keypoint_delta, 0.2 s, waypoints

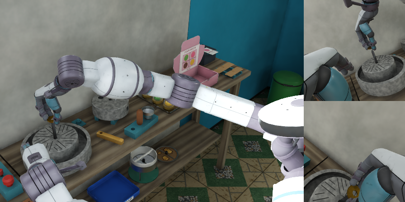R -354 730 992, 0 100 1, -81 -1 59, 30, tips 22 30 153, 30 79 155, 6 81 154. L -312 751 745, -8 90 42, 59 39 -71, 119, tips 21 14 152, 30 -130 154, 6 -130 154. Base. Camera 1722, 1 55 84, 100 -2 0

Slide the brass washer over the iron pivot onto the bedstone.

R500502501487500508511500490t501510498i499494499m500497499 L500500500 B500500500
